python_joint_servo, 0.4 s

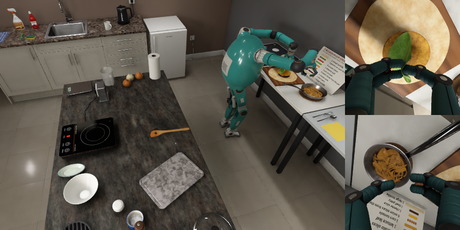R joints 76 97 -58 118 95 -85 -87, 409 -377 1051, 20 -6 -98, -61 77 -17, 26, tips 0 -22 129, 12 21 131, -12 21 131. L joints 93 20 -69 89 -93 94 40, 389 -82 965, 0 0 -100, 68 -73 0, 0, tips 0 9 129, 12 -5 130, -12 -6 131. Torso joints 485. Base. Camera -1049 -1829 2151, 11 71 -69, 99 -16 0
right.servo_j([1.335, 1.685, -1.018, 2.059, 1.654, -1.476, -1.519])
right.gripper.move(0.026)
right.move_thumb(0.000, -0.022, 0.129)
right.move_index(0.012, 0.021, 0.131)
right.move_middle(-0.012, 0.021, 0.131)
left.servo_j([1.630, 0.341, -1.201, 1.556, -1.627, 1.636, 0.705])
left.gripper.move(0.000)
left.move_thumb(0.000, 0.009, 0.129)
left.move_index(0.012, -0.005, 0.130)
left.move_middle(-0.012, -0.006, 0.131)
torso.move(0.485)
base.move(0.000, 0.000, 0.000)

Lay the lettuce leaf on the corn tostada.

right.move_index(0.012, 0.020, 0.130)
left.servo_j([1.615, 0.254, -1.242, 1.399, -1.672, 1.584, 0.628])
left.move_thumb(0.000, 0.005, 0.127)
left.move_index(0.012, -0.001, 0.128)
left.move_middle(-0.012, -0.002, 0.129)
